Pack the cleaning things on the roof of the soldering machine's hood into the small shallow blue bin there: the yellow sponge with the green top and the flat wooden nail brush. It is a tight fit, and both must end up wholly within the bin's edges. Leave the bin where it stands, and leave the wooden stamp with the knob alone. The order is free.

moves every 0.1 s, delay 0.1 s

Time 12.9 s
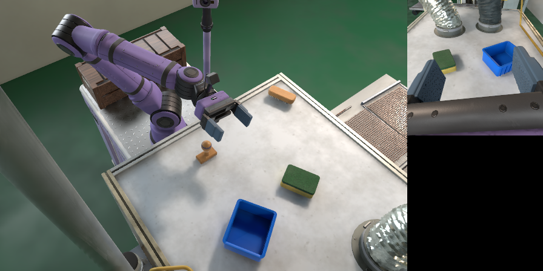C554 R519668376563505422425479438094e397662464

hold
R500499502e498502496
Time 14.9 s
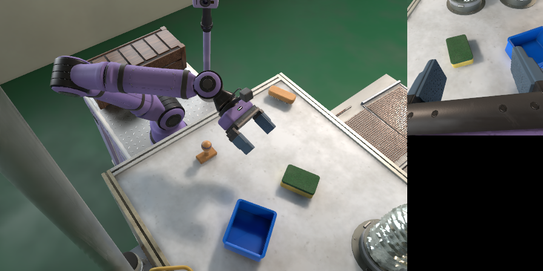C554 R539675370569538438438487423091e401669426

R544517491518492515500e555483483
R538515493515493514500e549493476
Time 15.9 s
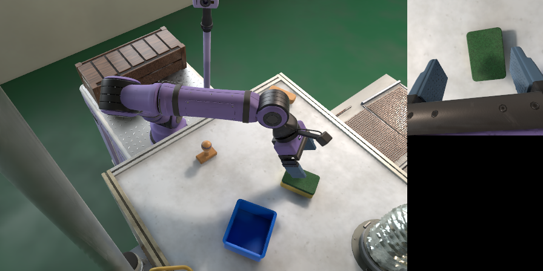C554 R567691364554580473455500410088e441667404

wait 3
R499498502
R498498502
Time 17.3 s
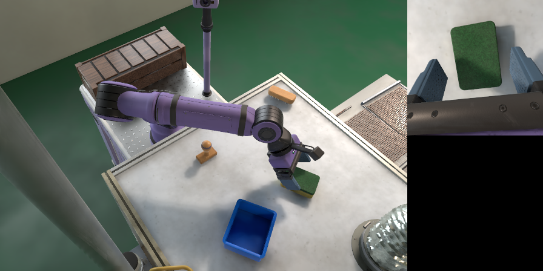C554 R566703360554579473455500411088e438669401

R499507502
hold
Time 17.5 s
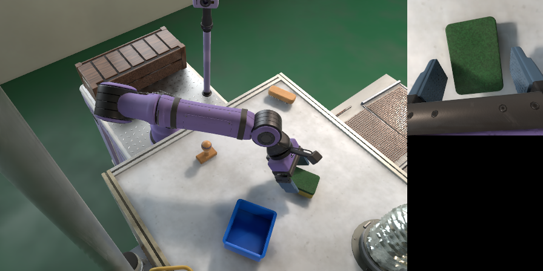C554 R566706360554579473455500411088e438670401

hold
hold
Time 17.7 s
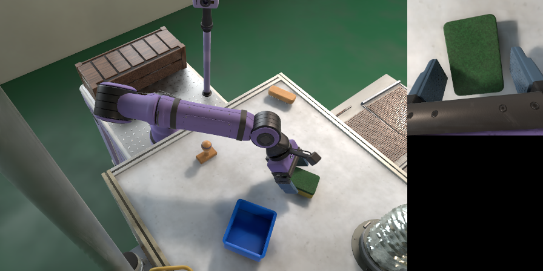C554 R565707360554579473455500411088e438670401

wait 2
R501499502
hold
R501499502
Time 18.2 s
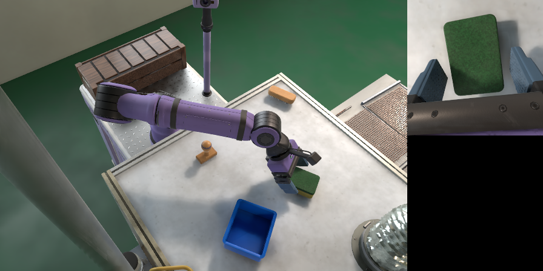C554 R566707360554579473455500411088e438670400

hold
hold
R500499501499500500460
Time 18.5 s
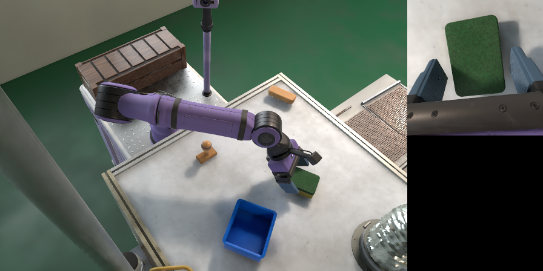C554 R566707361554579473455500411088e438670400

R500499501499500500460
R499499502500500500468
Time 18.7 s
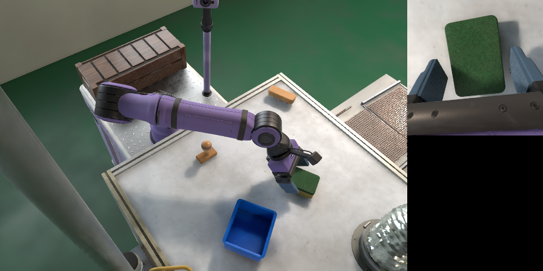C554 R566707361554579472455500411087e438669401

hold
hold
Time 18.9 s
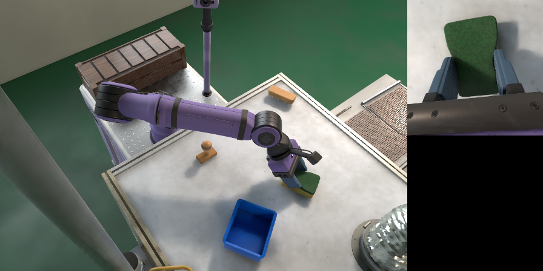C554 R566707361554579472455500411048e438669401

hold
R499486499500502500500
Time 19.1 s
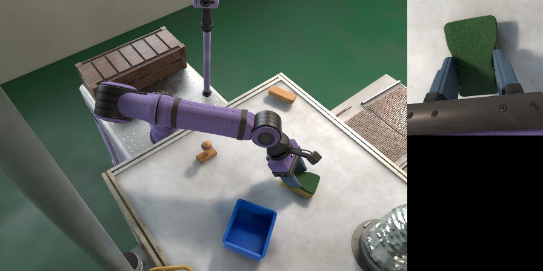C554 R566707361554579472455500411048e438669401

R497471495500506500500
R492464488500517500500
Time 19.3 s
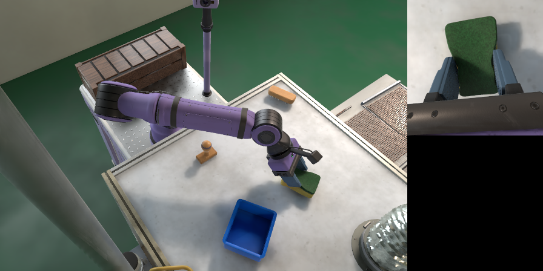C554 R565703360554579471452500412048e438669401

R486466479500528500500
R482469473499533500500
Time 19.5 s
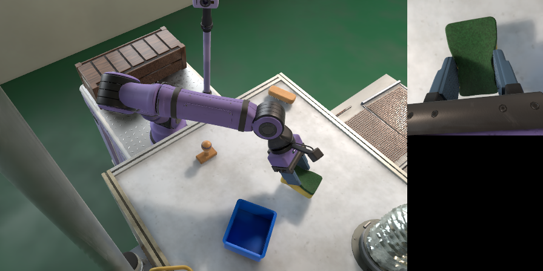C554 R563695356548579463439500421048e440665406

R480474469499534500500
R477478466499535500500
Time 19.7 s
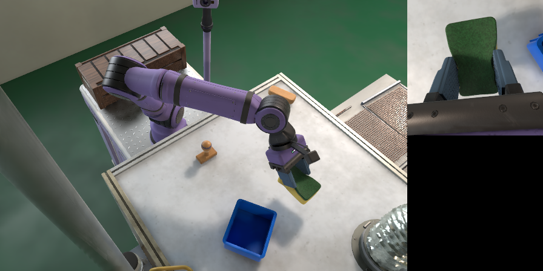C554 R560691351541579455426500433048e444660414

R476481465499535500500
R474484464499535500500e529497503
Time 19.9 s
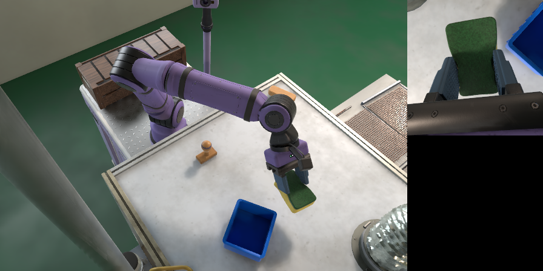C554 R554685341524580444408500460047e450656419

R474488463499534500500e527503493
R474492463499534500500e526508484
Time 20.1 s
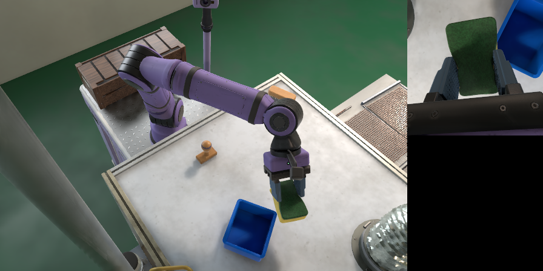C554 R549683333509580440401500485047e456656420

R474495464499534500500e526512477
R478499471499529500500e522514477
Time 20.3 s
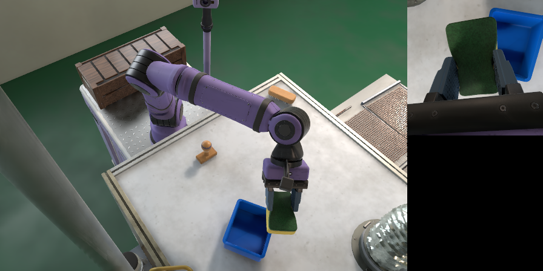C554 R545682327498580439400500503047e461657417

R484503479499522501500e516514478
R491502489500513501500e509510485
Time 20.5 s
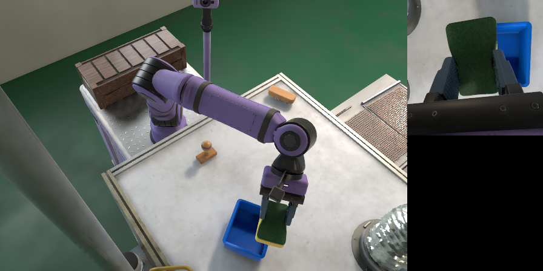C554 R539682319482579442405501530047e466660412

Re503504493
hold
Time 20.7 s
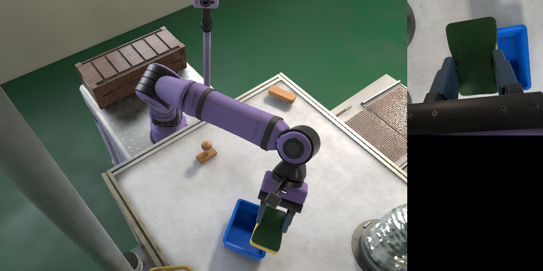C554 R538682317478580444407500536047e468662409

R500499501499500500500
hold
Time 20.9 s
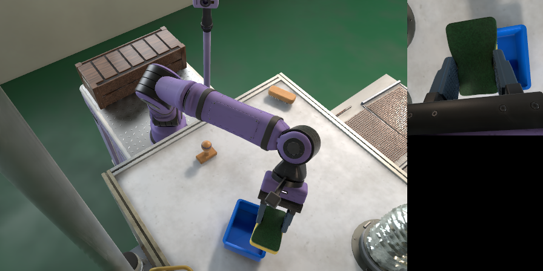C554 R538682317478579444407500537047e468662408

R500499502
hold
R497500503504500499500
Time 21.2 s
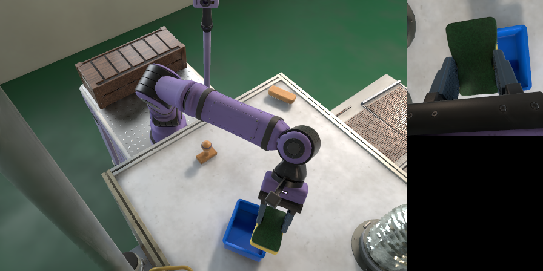C554 R538682317478579443407500537047e468662408

R492501506510500496500
R487502507514501494500
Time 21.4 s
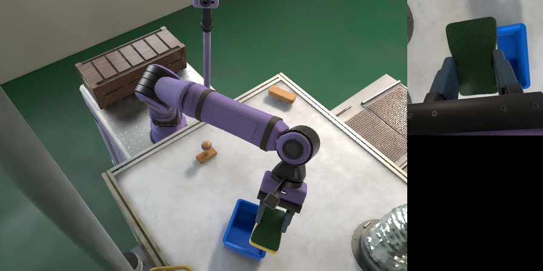C554 R537683317479582447407500537047e468663408

R486502508515501493500
R487503508515501493500
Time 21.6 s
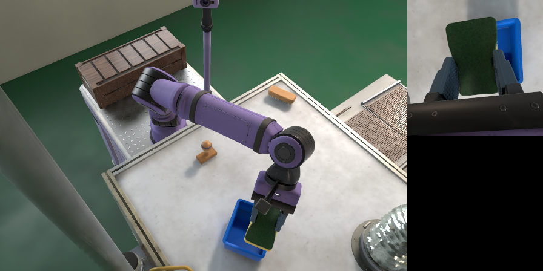C554 R535683318481587454407500537047e466663406

R487502509515501494500
R487503508516501494500
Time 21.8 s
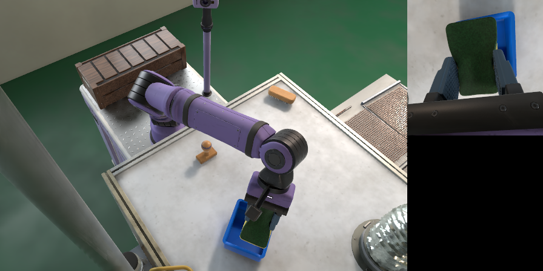C554 R531684320487593466408501538047e463665405

R486507507516501494500e491507490
R488512505514500494500
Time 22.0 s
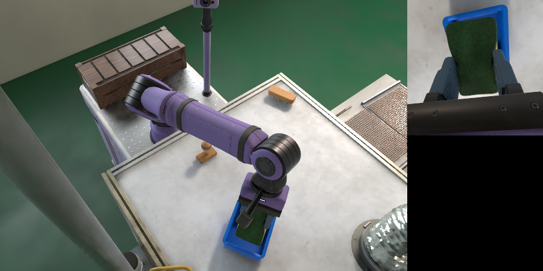C554 R529685322491597478408500539047e461666402

R490518502510500495500
R493522499507500497500
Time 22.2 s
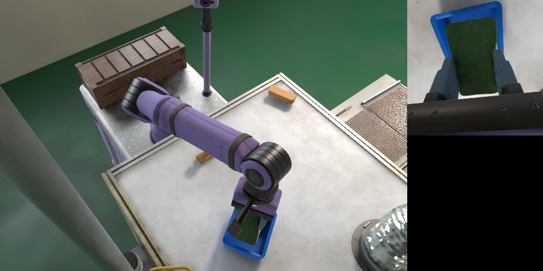C554 R526687322494599486408500539047e459667400

R496522499
R499519500
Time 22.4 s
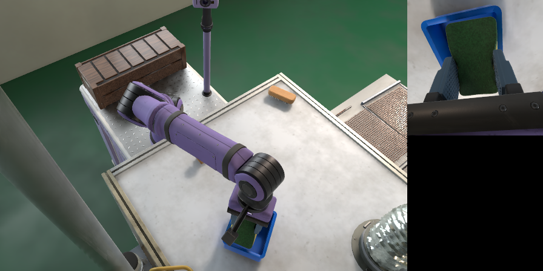C554 R525692322497600491408501539047e456669398

R500512501
R500505501500500500527
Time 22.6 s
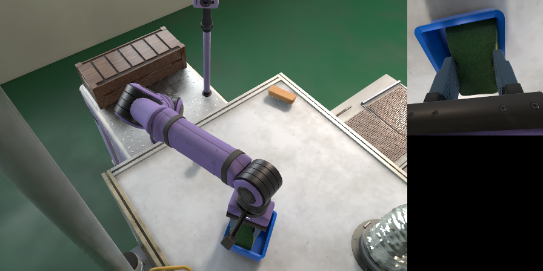C554 R525698321497600492408500539047e454670398

hold
hold
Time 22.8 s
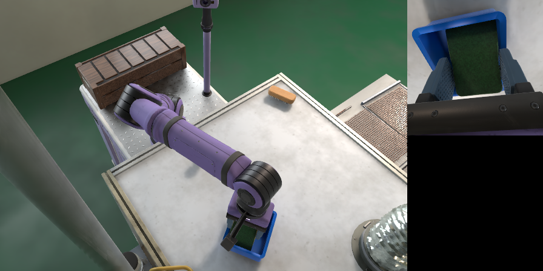C554 R525699321497600492408500539062e454670397

hold
hold
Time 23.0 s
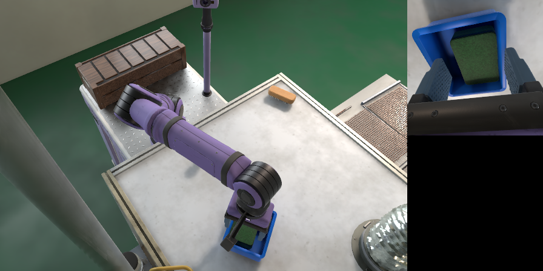C554 R524699321497600492408500539074e453670397

hold
R503490511
R507483522e503488515
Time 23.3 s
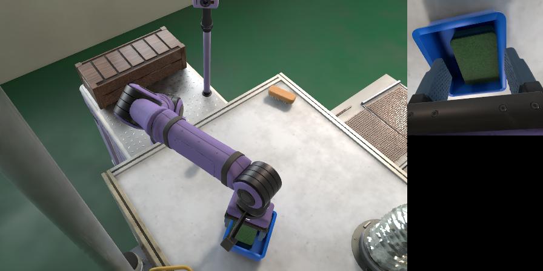C554 R525698321497600492408500539074e453670397

R512482536498497501500e501482525
R515485545497492501500e497480530
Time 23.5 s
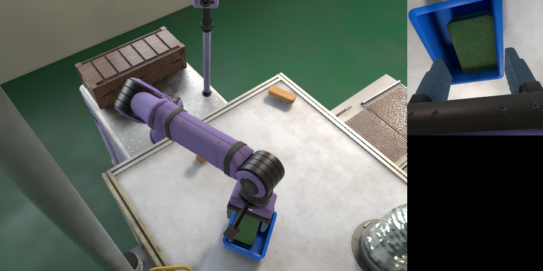C554 R527694327497600492408500538074e454668400

R516488550496487501500e495479534
R516491550495484502500
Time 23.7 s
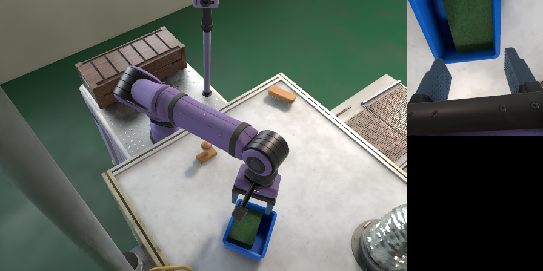C554 R529692335497599489406500533074e453663407

R517492551494482502500
R518494550494481501500e492485531
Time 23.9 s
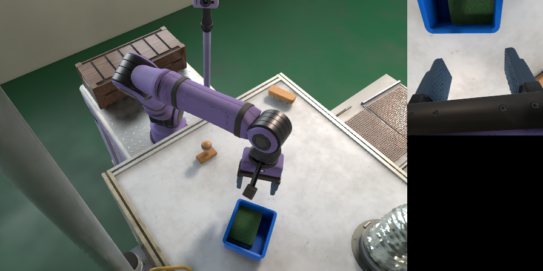C554 R533690345497599485402500522074e452658415

R518495550494481500500e491488529
R517496550494482500500e490490526
